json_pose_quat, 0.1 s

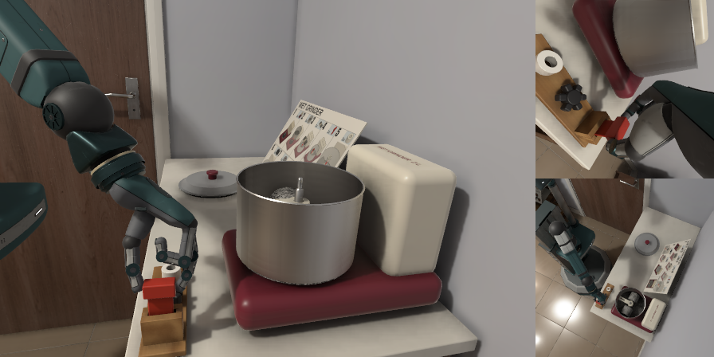R 480 -256 876, -8 -44 -90, 99 7 -12, 23, tips 15 20 124, 15 72 125, 6 44 68. Base. Camera 556 -629 1149, 15 93 -33, 99 -14 4
{"arm": {"position": [0.480, -0.256, 0.876], "rotation": [0.122, 0.653, 0.722, -0.194], "gripper": 0.023, "thumb": [0.015, 0.020, 0.124], "index": [0.015, 0.072, 0.125], "middle": [0.006, 0.044, 0.068]}, "base": [0.000, 0.000, 0.000]}

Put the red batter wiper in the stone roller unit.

{"arm": {"position": [0.480, -0.256, 0.884], "rotation": [0.122, 0.653, 0.723, -0.193], "gripper": 0.008, "thumb": [0.015, 0.025, 0.123], "index": [0.015, 0.068, 0.125]}}
